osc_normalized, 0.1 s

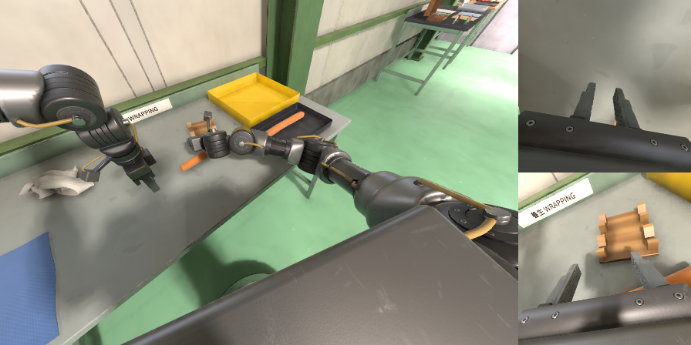R 709 -7 61, 84 23 -48, 20 -97 -11, 79. L 519 164 86, 0 0 -100, 94 34 0, 29. Base. Head -22 52. Camera 120 -28 523, 57 -23 -79, -37 -93 0

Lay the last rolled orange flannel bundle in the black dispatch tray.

[-0.021, -0.016, 0.014, 0.031, 0.065, -0.077, -0.37, 0.000, 0.000, 0.000, 0.000, 0.000, 0.000, 0.47, 0.000, 0.000, 0.000, 0.000, 0.000]
